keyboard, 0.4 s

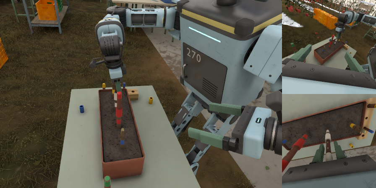R -58 467 663, 17 99 4, -22 0 98, 32. L 179 286 309, -72 35 60, 63 -1 77, 110. Base. Camera 706, 5 59 81, 100 -9 0

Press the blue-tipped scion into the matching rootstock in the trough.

R> d40 r7 w35 k1 q5 j2
